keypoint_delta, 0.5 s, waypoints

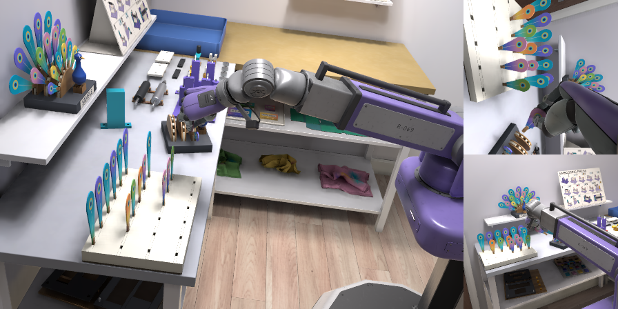R -35 562 1072, -16 76 63, -95 5 -31, 0, tips 15 42 122, 24 56 121, 6 53 123, -8 28 64, -17 31 56. Base. Camera 698, 5 51 86, 99 -11 0

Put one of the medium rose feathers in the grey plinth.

R497549565499487514491488511t500514494i499495499m499491495r500500498l500499502 B500500500
